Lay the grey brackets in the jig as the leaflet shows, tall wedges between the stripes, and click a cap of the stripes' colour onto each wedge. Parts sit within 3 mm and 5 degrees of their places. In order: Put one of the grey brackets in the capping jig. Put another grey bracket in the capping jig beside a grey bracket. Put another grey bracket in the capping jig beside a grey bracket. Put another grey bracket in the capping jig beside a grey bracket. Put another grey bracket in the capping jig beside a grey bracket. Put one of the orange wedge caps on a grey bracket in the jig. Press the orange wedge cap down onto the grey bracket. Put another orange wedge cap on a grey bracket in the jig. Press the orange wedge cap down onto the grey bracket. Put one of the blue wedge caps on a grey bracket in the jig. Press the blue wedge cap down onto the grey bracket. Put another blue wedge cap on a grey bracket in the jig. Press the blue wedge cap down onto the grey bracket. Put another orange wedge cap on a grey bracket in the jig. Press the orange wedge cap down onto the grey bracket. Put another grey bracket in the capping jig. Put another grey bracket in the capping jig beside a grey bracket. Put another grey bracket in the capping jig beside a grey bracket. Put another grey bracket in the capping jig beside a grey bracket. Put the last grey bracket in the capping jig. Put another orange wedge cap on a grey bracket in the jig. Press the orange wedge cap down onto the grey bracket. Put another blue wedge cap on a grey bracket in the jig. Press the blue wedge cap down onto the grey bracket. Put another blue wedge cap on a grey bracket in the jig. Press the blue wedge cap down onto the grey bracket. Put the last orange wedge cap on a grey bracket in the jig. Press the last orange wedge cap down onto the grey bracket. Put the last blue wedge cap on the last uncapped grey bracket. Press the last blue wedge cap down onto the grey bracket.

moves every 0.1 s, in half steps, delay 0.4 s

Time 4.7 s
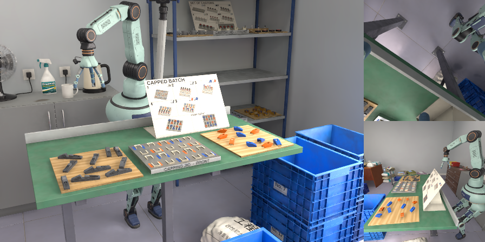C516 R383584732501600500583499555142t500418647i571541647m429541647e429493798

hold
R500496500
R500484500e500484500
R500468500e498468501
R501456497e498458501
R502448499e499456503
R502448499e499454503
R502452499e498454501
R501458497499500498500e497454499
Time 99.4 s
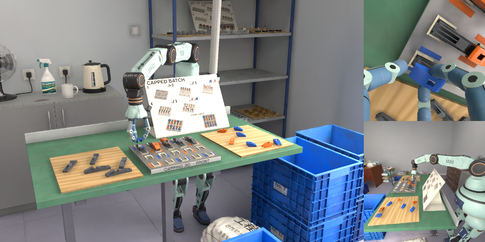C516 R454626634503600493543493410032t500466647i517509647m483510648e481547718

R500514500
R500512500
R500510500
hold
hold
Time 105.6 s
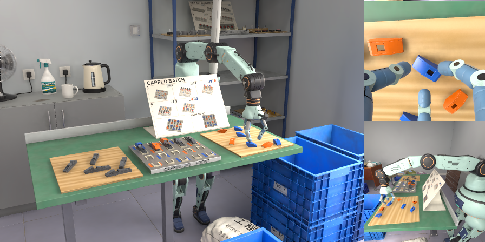C516 R582630641503600500400503509042t500472647i525514647m475515647e548545719

R502530499
R500522500
R500514500
hold
R500504500
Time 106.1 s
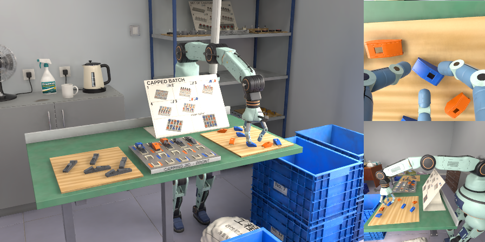C516 R582633641503600500400503509042t500472647i525514647m475515647e548547719

R500500500
hold
hold
Rt500495500i491495500m508495500
hold
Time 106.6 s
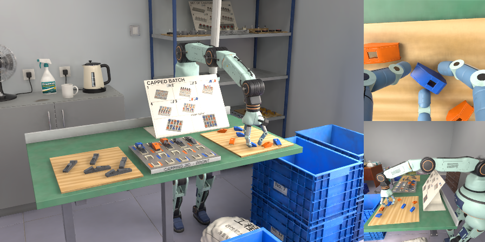C516 R582636641503600500400503509042t500472647i525514647m475515647e548551719

hold
Rt500498500
Rm503499499
Ri497499499m505498499
Ri496499498m506498499
Ri495498498m507498499
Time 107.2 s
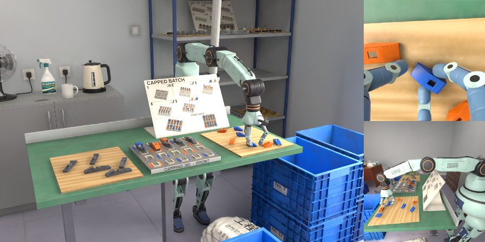C516 R582636641503600500400503509034t500467647i518510647m481511647e548550719

Ri494498497m507498498
Ri493499497m507499497
hold
hold
R500484500
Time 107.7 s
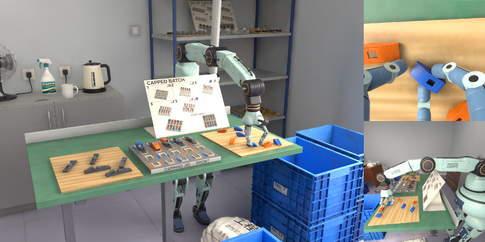C516 R582636641503600500400503509033t500466647i518509647m483509647e548550719

R497466499500498500500
R487458501500490500500
R470458505500480500500
R446460508501464502500
R423462508499448503500
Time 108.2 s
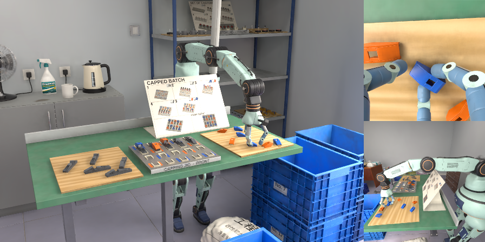C516 R582635641503600500400503509032t500466647i517509646m484509647e548549719

R403472511499434503500
R388480513501422502500
R383490516501418502500
R385496515499420503500
R384500514500420504500
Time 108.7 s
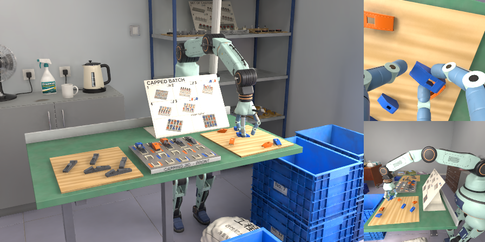C516 R571624643503600500402503482032t500466647i517509646m484509647e543532720

R382500515502418503500
R384500514503418501500
R384498514503418501500
R386500514502418503500
R389500515501420502500
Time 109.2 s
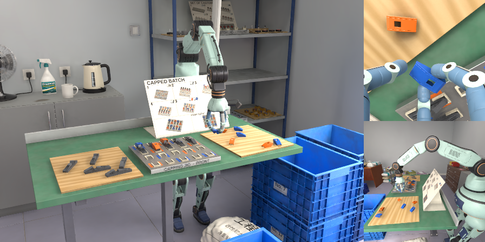C516 R540622646501600501440501420032t500466647i517509646m484509647e527517721

R400500513503430501500
R421502509503444501500
R445514506501460502500
R467522504501476502500
R487520501501490502500
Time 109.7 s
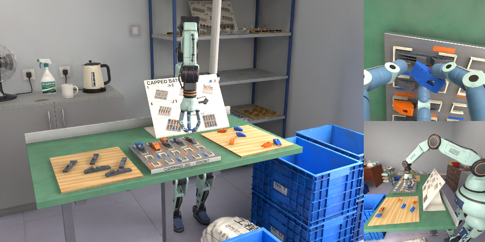C516 R508622650500600502512502401032t500466647i517509646m484509647e512512722

R497512499
R501506502
hold
R500500500
hold
